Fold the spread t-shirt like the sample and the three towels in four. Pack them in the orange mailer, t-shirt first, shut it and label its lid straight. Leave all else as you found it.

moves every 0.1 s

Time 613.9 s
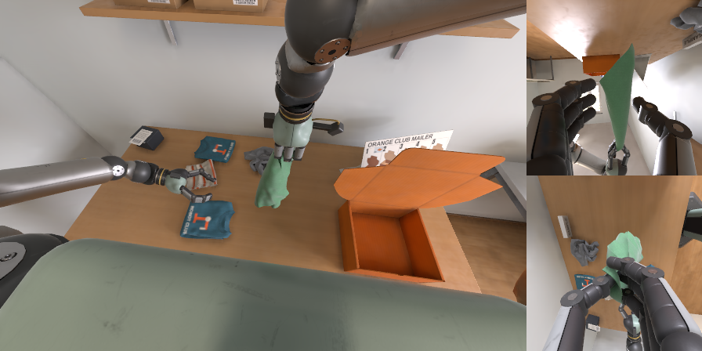C557 R516587326503598521488521403000t500496644i523499645m500510649r477499645e582494293 L450645329593537494512486598049t500534645i523467647m500467647r477467647e363562275 E507557

hold
hold
hold
hold
hold
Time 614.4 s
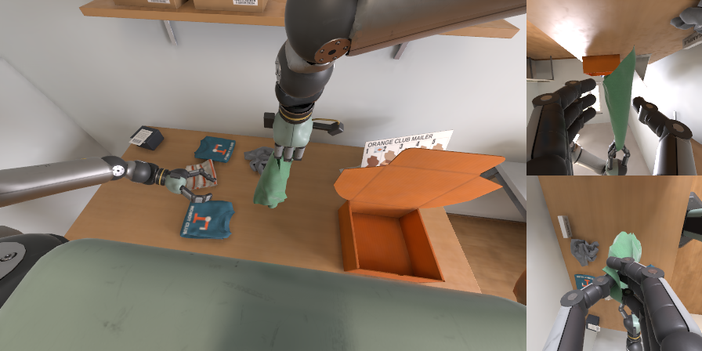C557 R516587326503598521488521403000t500496644i523499645m500510649r477499645e582494293 L450645329593537494512486598049t500534645i523467647m500467647r477467647e363562275 E507557

hold
hold
hold
hold
hold
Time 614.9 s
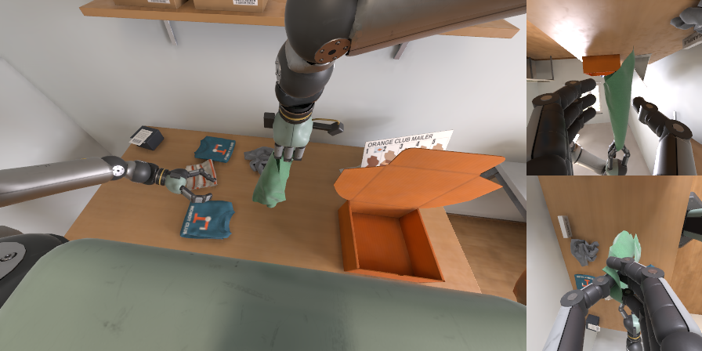C557 R516587326503598521488521403000t500496644i523499645m500510649r477499645e582494293 L450645329593537494512486598049t500534645i523467647m500467647r477467647e363562275 E507557

hold
hold
hold
hold
hold
